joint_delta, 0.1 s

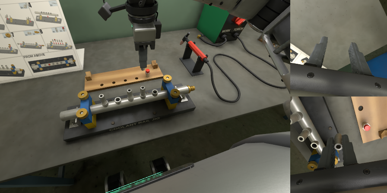R joints 94 34 -79 105 -82 102 -7, 408 -108 151, -1 0 -100, 99 -17 -1, 14. L joints 115 73 -88 116 -77 109 -101, 362 330 217, 8 6 -99, -57 82 1, 41. Torso joints 321. Base. Head -17 54. Camera 110 -22 385, 57 -18 -80, -30 -95 0

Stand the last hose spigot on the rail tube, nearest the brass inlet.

R501498500499500501501486 L500501500501500499499500 B500500475 E500500
